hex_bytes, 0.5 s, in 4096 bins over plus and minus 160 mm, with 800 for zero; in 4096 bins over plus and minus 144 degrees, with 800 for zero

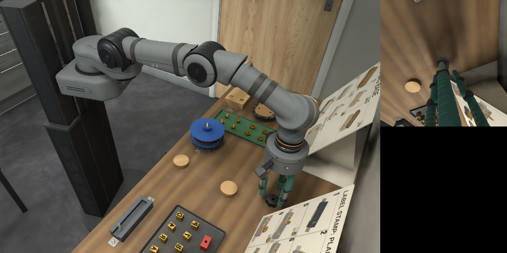R 238 700 488, 2 100 -2, 98 -2 -19, 50. Base. Camera 746, 0 67 74, 100 1 0

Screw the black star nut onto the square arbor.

80C81C9528018027FED06800800800
